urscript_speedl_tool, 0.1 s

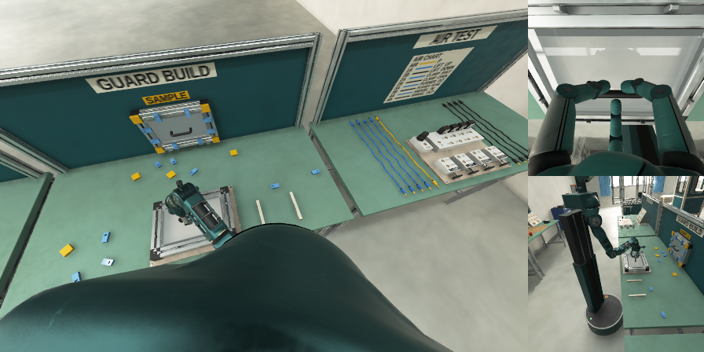R -326 750 269, -2 100 0, 96 1 -26, 25, tips 0 -19 150, 15 9 150, -23 13 153. Base. Camera 842, 0 85 53, 100 0 0

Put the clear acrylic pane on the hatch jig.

speedl(in_tool([0.052, 0.039, -0.100, -0.08, 0.15, -0.42]), a=5)
rq_move(188)
set_thumb([0.000, 0.000, 0.000])
set_index([0.000, 0.000, 0.000])
set_middle([0.024, -0.010, -0.002])
set_base([0.000, 0.000, 0.00])
